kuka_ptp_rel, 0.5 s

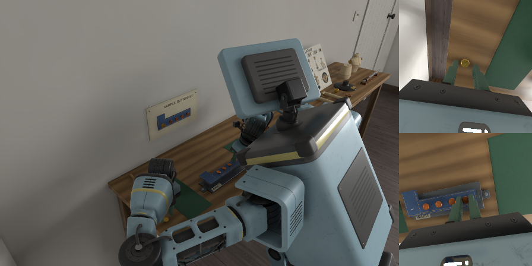R joints 126 26 -90 140 73 -100 117, 376 -87 861, 38 -4 -92, -9 -100 0, 15. L joints 114 71 -79 129 -91 94 -128, 403 315 832, 0 0 -100, -11 -99 0, 34. Torso joints 306. Base. Camera -144 779 1623, 54 -65 -53, -77 -64 -1

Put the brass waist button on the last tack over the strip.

R: PTP_REL {A1 -0.54, A2 0.08, A3 -0.53, A4 -0.19, A5 -0.94, A6 0.21, A7 -0.22}
R: GRIP(0.0)
L: PTP_REL {A1 -1.20, A2 -0.12, A3 -0.54, A4 -0.38, A5 -1.39, A6 -1.06, A7 -0.30}
